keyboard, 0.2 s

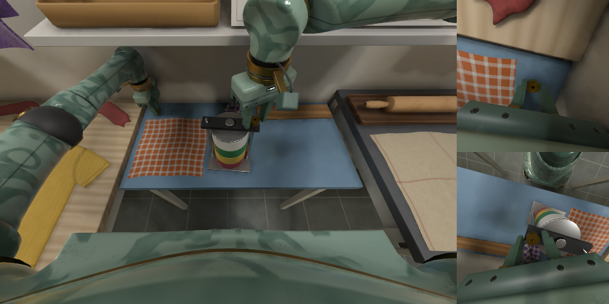R 64 287 249, 0 100 0, -89 0 -45, 36. L -310 489 474, 0 100 0, 0 0 100, 24. Base. Camera 504, 0 88 48, 100 0 0

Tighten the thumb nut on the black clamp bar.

R> q5 L> x10
